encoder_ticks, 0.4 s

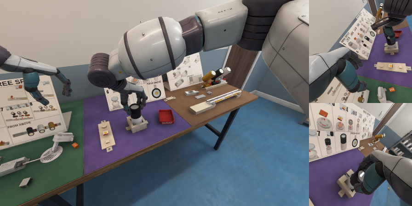R joints 151 17 -114 105 -96 96 -46, 726 0 924, -1 -2 -100, 61 -79 0, 48, tips 22 23 153, 34 91 154, 9 92 155. L joints 120 67 -63 109 90 -74 7, 724 311 1028, 0 0 -100, -82 57 0, 58, tips 21 -19 153, 33 -97 154, 9 -98 154. Torso joints 292. Base. Camera 261 -15 1260, 82 -15 -56, -18 -98 0
3766,2245,753,3238,955,3142,1519,48,22,23,153,34,91,154,9,92,155,3408,2814,1327,3285,3077,1203,2125,58,21,-19,153,33,-97,154,9,-98,154,292,0,0,2048

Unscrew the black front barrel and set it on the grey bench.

3765,2401,762,3366,767,2839,1032,33,23,43,149,32,81,153,9,81,152,3409,2813,1327,3284,3077,1202,2125,58,21,-19,153,34,-98,155,9,-98,155,291,0,0,2048
